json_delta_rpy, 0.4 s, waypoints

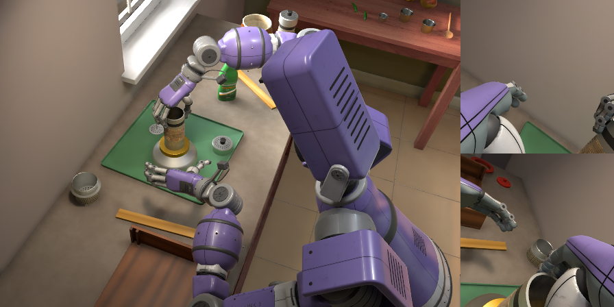R 501 -352 208, 3 -2 -100, 75 67 1, 56, tips 15 12 124, 21 82 125, 4 83 124, -13 76 122. L 470 -230 165, 25 -89 -37, -96 -27 0, 96, tips 15 36 106, 21 -129 107, 4 -131 108, -12 -130 105. Base. Camera 305 607 1166, 2 -67 -75, -99 -11 8

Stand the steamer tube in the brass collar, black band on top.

{"right": {"position": {"x": -0.5, "y": -0.5, "z": -3.8}, "rotation": {"roll": 0.0, "pitch": 0.2, "yaw": 0.1}, "grip": 0.74, "thumb": {"thumb_x": 0.0, "thumb_y": -9.3, "thumb_z": 0.0}, "index": {"index_x": 0.0, "index_y": 9.5, "index_z": 0.0}, "middle": {"middle_x": 0.0, "middle_y": 8.8, "middle_z": 0.8}, "ring": {"ring_x": 0.0, "ring_y": 11.7, "ring_z": 0.0}}, "left": {"position": {"x": 0.2, "y": -0.3, "z": 0.1}, "thumb": {"thumb_x": 0.2, "thumb_y": -0.2, "thumb_z": 0.1}, "index": {"index_x": 0.1, "index_y": -0.2, "index_z": -0.1}, "middle": {"middle_x": 0.0, "middle_y": -0.2, "middle_z": 0.0}, "ring": {"ring_x": 0.1, "ring_y": -0.2, "ring_z": -0.1}}, "base": {"forward": 0.0, "left": -0.1, "turn_left": 0.0}}
